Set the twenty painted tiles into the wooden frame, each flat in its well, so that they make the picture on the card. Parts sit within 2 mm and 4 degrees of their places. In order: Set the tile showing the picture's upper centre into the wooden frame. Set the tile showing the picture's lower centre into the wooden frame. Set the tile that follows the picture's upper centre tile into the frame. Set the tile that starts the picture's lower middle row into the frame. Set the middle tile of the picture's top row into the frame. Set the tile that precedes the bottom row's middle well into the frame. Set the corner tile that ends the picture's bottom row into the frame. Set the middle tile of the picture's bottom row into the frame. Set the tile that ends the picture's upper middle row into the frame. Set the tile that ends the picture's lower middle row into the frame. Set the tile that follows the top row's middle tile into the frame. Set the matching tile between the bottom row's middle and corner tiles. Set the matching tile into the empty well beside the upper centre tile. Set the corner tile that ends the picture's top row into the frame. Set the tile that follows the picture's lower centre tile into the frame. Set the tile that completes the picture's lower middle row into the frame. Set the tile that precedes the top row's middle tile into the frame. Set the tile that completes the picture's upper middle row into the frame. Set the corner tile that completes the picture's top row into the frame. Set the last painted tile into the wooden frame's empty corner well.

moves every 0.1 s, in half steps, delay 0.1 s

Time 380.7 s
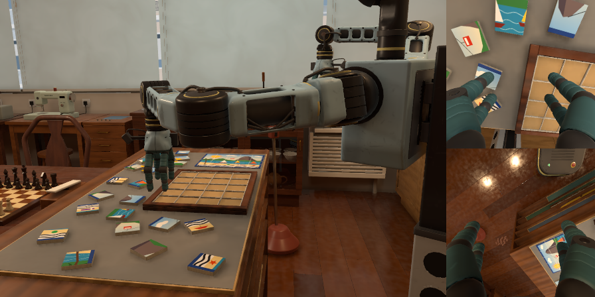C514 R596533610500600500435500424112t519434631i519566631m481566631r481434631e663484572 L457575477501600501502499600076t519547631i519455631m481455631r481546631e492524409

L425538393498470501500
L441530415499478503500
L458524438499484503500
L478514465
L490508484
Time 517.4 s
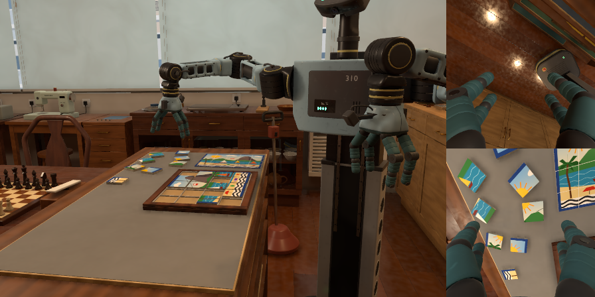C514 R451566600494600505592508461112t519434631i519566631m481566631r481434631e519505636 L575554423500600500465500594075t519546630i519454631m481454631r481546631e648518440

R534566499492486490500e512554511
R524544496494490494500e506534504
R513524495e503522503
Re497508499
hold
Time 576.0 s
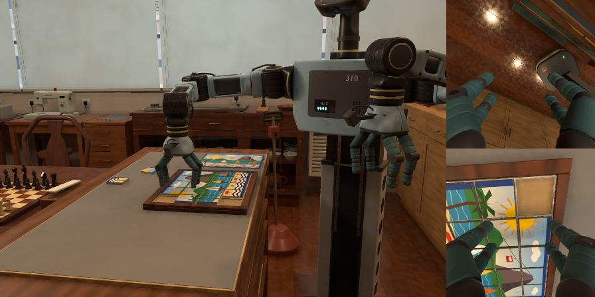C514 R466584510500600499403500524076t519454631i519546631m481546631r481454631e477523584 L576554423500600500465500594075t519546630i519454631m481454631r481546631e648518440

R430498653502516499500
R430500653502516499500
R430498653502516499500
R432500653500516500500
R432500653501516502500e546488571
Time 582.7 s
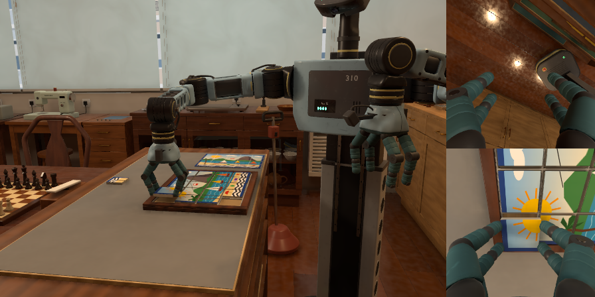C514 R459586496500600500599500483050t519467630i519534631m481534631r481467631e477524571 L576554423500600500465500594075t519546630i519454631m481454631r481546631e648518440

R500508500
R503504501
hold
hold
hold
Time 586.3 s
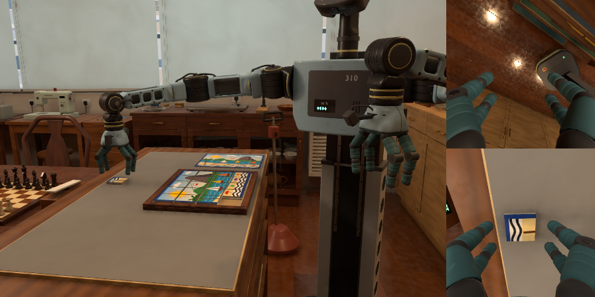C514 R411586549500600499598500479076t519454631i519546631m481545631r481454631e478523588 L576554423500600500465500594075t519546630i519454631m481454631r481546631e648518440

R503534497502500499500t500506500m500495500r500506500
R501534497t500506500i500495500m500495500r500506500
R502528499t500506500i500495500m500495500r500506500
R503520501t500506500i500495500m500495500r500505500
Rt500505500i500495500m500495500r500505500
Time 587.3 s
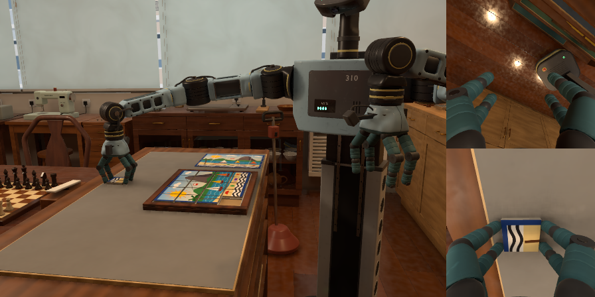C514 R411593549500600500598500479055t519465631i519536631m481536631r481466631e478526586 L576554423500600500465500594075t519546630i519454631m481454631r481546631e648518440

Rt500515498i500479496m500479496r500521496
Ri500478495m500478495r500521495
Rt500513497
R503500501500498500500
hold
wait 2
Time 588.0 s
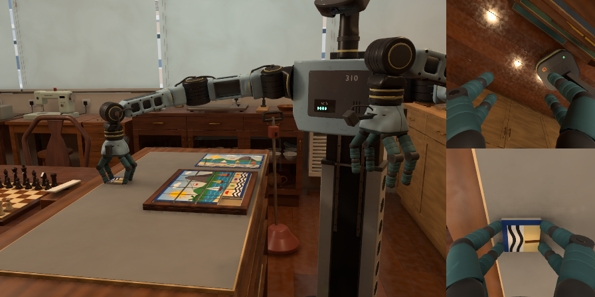C514 R411593549500600500598500480050t519468631i519534631m481534631r481468631e478526586 L576554423500600500465500594075t519546630i519454631m481454631r481546631e648518440

R504490501e497490497
R506478500
R513462494500492500500
R525454487500480500500
R547454471500456500500
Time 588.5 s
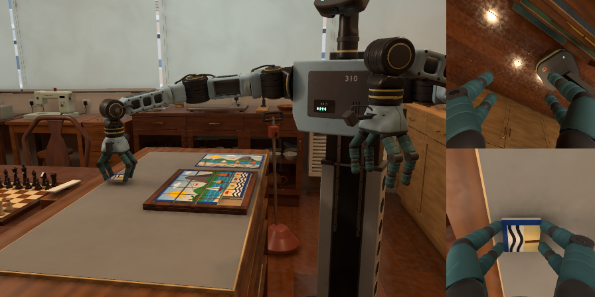C514 R412590548500600500598500482050t519468630i519534631m481534631r481468631e478524587 L575554423500600500465500594075t519546630i519454631m481454631r481546631e648518440

R569462455500434500500
R592476441500412500500
R606488432500398500500
R614496427499390498500
R617498424501388497500
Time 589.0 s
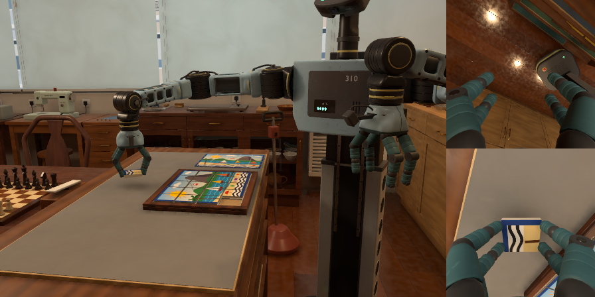C514 R429584537499600501593501538050t519468630i519534631m481534631r481468631e479521594 L576554423500600500465500594075t519546630i519454631m481454631r481546631e648518440

R617498424501388497500
R617498424499386498500
R618500425499386498500
R618500425499386498500
R617500424501388497500
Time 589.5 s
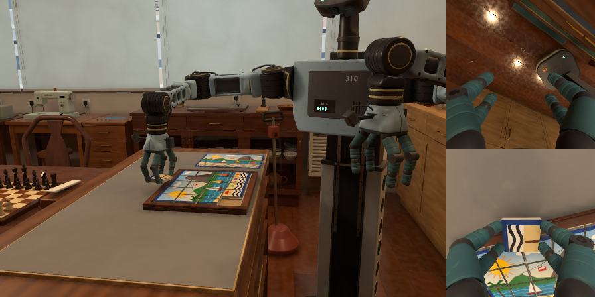C514 R453584521499600501534500594050t519468630i519534631m481534631r481468631e479522594 L575554423500600500465500594075t519546630i519454631m481454631r481546631e648518440

R617498424501388497500e487502443
R617498424501388497500
R616498426499388496500
R616500426499388496500
R616500426499388498500
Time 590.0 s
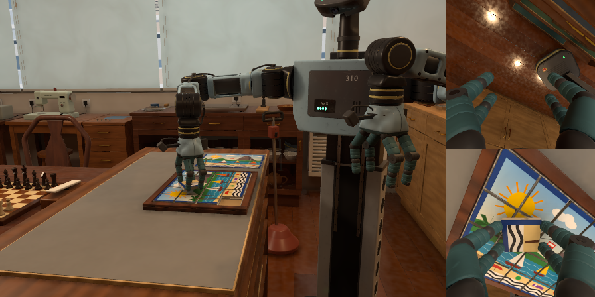C514 R478584505499600501452499588050t519468630i519534631m481534631r481468631e477523582 L576554423500600500465500594075t519546630i519454631m481454631r481546631e648518440

R612500427499390498500
R607500431499398498500
R589502444499414498500
R568502458499436498500
R542500475499460498500
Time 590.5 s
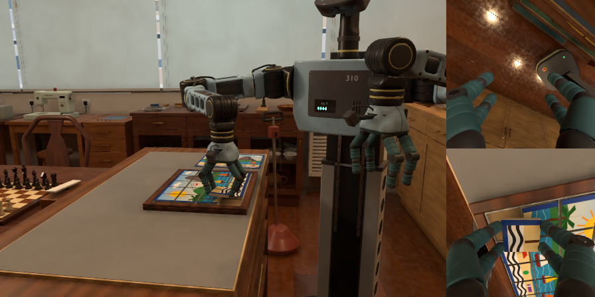C514 R500585490499600501405499531050t519468630i519534631m481534631r481468631e477525564 L576555423500600500465500594075t519546630i519454631m481454631r481546631e648518440

R521500488499480498500
hold
hold
R503498501498500501500
hold
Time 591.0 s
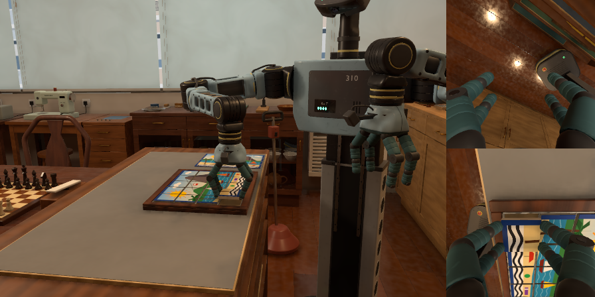C514 R504585487500600501402500518050t519468630i519534631m481534631r481468631e478526559 L576554423500600500465500594075t519546630i519454631m481454631r481546631e648518440

hold
R501498502
hold
hold
R499500503
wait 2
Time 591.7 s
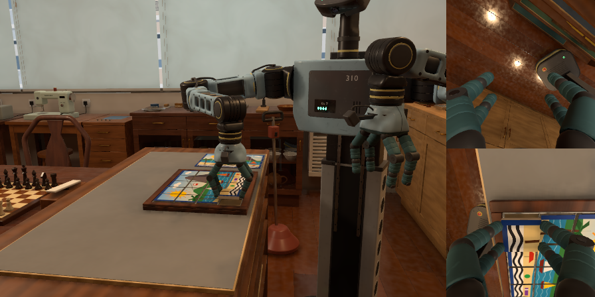C514 R504585487500600500402500518050t519468630i519534631m481534631r481468631e478526559 L576554423500600500465500594075t519546630i519454631m481454631r481546631e648518440

hold
R501502504
R501508504e501494496
R501512504e502498493
R503512501
R503510501
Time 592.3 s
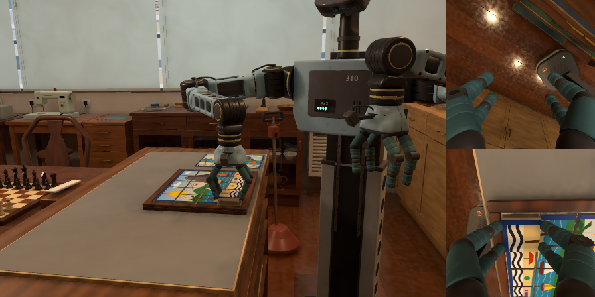C514 R504587488500600500402500518050t519468630i519534631m481534631r481468631e478525560 L576554423500600500465500594075t519546630i519454631m481454631r481546631e648518440

R503506501
R501504502
hold
hold
hold
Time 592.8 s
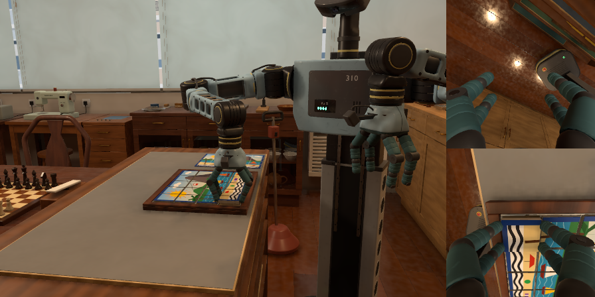C514 R504588488500600500402500518052t519467630i519535631m481535631r481467631e478526559 L576554423500600500465500594075t519546630i519454631m481454631r481546631e648518440

Rt500510498i500484497m500484497r500515497
Rt500503499i500495499m500495499r500505499
Rt500499500i500501500m500501500r500499500
Rt500497500i500503500m500503500r500497500
Rr500497500
Rt500498500i500502500m500502500
Rt500498500i500500501m500501500
Ri500499500m500500501r500499500
Ri500499500m500499500
Rt500499501
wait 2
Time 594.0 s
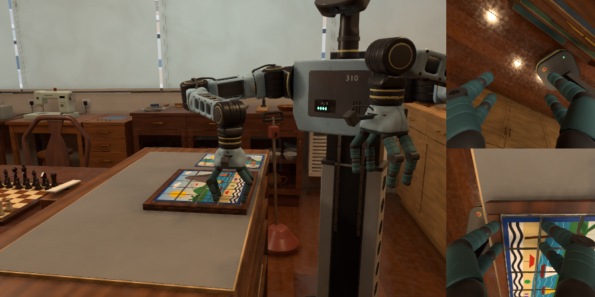C514 R504588488500600500402500518058t519463631i519537631m481537631r481464631e478526559 L576554423500600500465500594075t519546630i519454631m481454631r481546631e648518440

R501486502t500489500i500512500m500512500r500488500
R501470504t500477500i500524500m500524500r500476500
R504448507t500480500i500522500
R509432514t500487499
R514414527
R520400540
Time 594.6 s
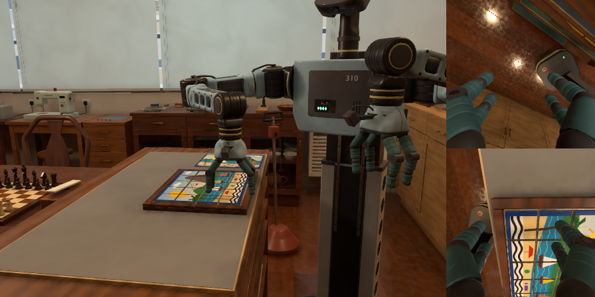C514 R504581488500600500402500518101t519441631i519558632m481558631r481442631e478524560 L576555423500600500465500594075t519546630i519454631m481454631r481546631e648518440

R524394551r500499500
R526394557
R524404551
R520420540
R513444525
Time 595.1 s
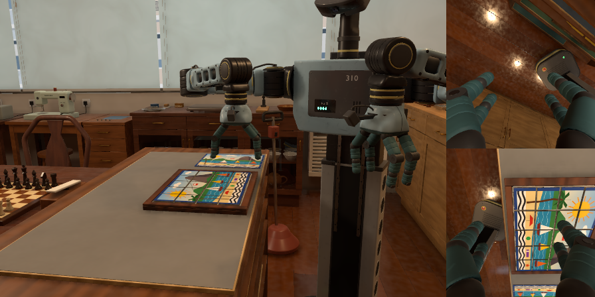C514 R509559498499600499402500518104t519440631i519560631m481560631r481440631e477516567 L576554423500600500465500594075t519546630i519454631m481454631r481546631e648518440

R506466513501500497500
hold
hold
hold
hold
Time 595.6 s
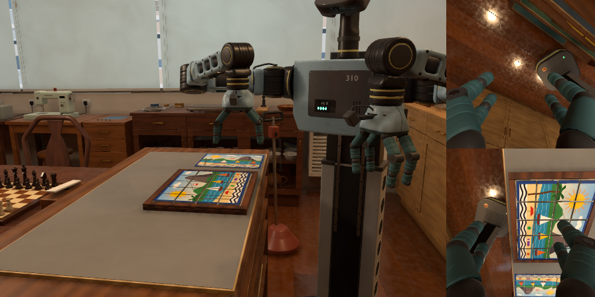C514 R510552501500600500402501518104t519440631i519560631m481560631r481440631e477514568 L576555423500600500465500594075t519546630i519454631m481454631r481546631e648518440

hold
hold
hold
hold
hold
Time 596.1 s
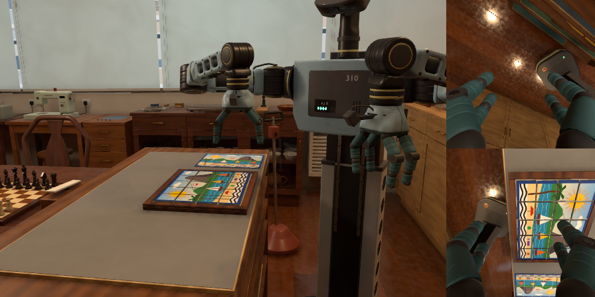C514 R510552501501600500402501518104t519440631i519560631m481560631r481440631e477514568 L576554423500600500465500594075t519546630i519454631m481454631r481546631e648518440

hold
hold
hold
hold
hold
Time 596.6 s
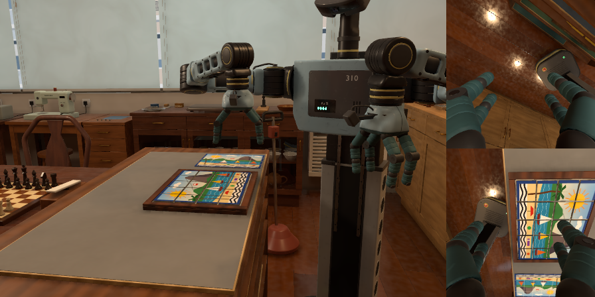C514 R510552501501600500402501518104t519440631i519560631m481560631r481440631e477514568 L576554423500600500465500594075t519546630i519454631m481454631r481546631e648518440

done
